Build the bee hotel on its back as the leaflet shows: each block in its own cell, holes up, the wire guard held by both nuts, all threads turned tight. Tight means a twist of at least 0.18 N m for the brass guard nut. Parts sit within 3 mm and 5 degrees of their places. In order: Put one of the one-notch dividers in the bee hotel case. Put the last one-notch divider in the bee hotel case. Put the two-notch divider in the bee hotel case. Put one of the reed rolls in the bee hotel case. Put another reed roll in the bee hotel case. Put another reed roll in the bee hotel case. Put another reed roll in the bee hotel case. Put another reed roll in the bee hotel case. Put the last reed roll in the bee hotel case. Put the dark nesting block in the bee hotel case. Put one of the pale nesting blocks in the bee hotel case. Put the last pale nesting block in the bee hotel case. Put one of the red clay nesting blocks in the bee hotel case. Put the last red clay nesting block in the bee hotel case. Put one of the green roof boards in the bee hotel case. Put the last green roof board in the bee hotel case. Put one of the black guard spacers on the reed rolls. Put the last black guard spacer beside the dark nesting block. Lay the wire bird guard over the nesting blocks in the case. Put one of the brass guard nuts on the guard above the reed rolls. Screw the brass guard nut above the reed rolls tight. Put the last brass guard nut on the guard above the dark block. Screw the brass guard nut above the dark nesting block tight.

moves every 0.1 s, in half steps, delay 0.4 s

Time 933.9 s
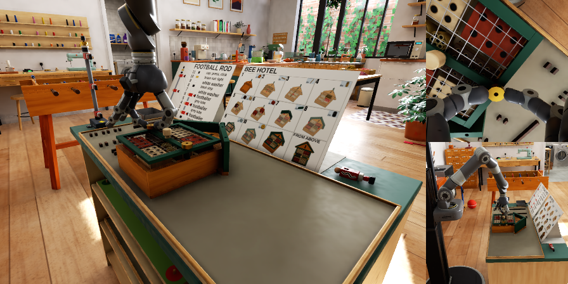C522 R456552408500600500409500541020t500476657i530619662m500520659r470622659e465410342

R500498500500568500500r500492505
Rr500492505
R500500502502502500500i500495502r500492505
Ri500495502r500492504
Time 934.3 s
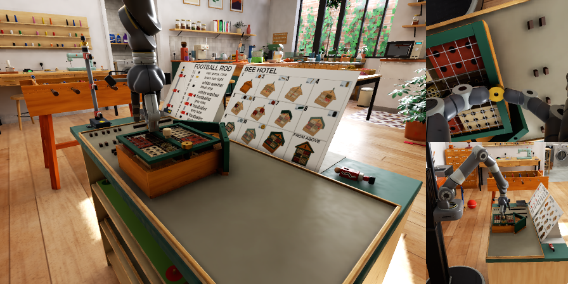C522 R457552409500600500471500596019t500477657i530611668m500519659r470613666e457408344

Ri500495503r500493503
Rt500508497i500496502m500488495r500496502
Rt500503499i500499500m500495498r500502499
Rt500499500i500503498m500501500r500504498
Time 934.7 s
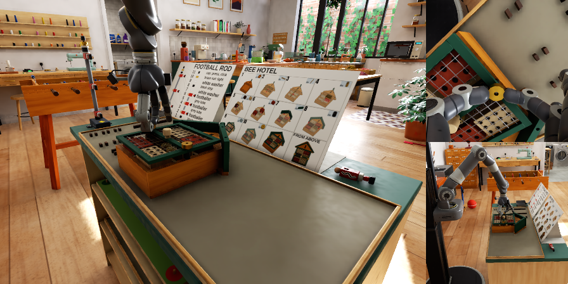C522 R457552409500600500501500600019t500477658i530603672m500519660r470603672e454407345

R498500500t500498500i500504498m500502500
Rt500497500m500503500
R498500500t500496500m500504500
Rr500501500
Rt500497500
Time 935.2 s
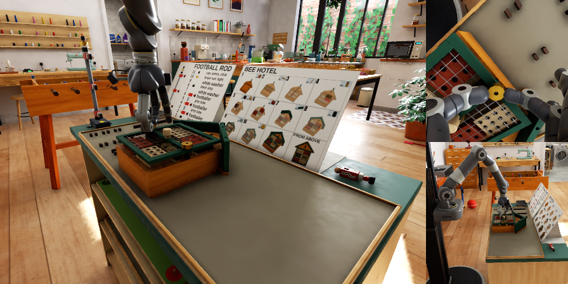C522 R457552409500600501501499600021t500476658i530599674m500520660r470599674e454407345

Rt500499500i500508495m500502500r500509495
Ri500515490r500515490
R500500500500496500500t500501500i500516489r500516489
R500500500500462500500i500513491r500514490
